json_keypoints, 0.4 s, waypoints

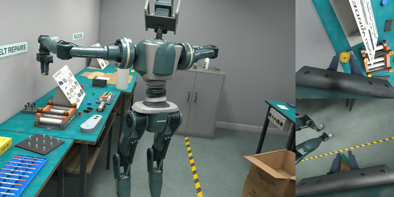R 339 -299 245, 0 0 -100, 87 -50 0, 22. L 383 615 231, 0 0 -100, -87 -50 0, 30. Base. Camera -1354 756 644, 84 -45 -30, -43 -89 12
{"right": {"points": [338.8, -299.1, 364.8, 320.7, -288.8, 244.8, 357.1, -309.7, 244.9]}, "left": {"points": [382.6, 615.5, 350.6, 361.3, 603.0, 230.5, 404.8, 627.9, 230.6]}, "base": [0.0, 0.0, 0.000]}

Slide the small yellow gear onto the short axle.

{"right": {"points": [339.5, -299.4, 365.3, 321.5, -289.6, 245.2, 358.0, -310.3, 245.4]}, "left": {"points": [411.1, 535.4, 380.6, 394.1, 522.7, 260.6, 427.9, 548.1, 260.5]}, "base": [-0.1, -0.3, 0.000]}
